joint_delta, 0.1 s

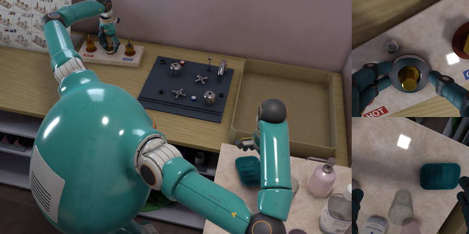R joints 10 94 42 127 -67 111 166, 303 -382 254, 0 1 -100, 50 87 0, 126, tips 0 -75 146, 12 74 147, -12 74 147. L joints 45 93 -35 69 -82 79 -90, 438 630 57, 0 -1 -100, 18 -98 1, 48, tips 0 33 145, 12 -32 146, -12 -33 146. Torso joints 424. Base. Camera -335 -725 1187, 46 51 -73, 75 -66 1

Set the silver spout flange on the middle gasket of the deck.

R499500498500499499499500t500500500i500500500m500500500 L506499483499504490499485t500488497i500511498m500510498 B500500500
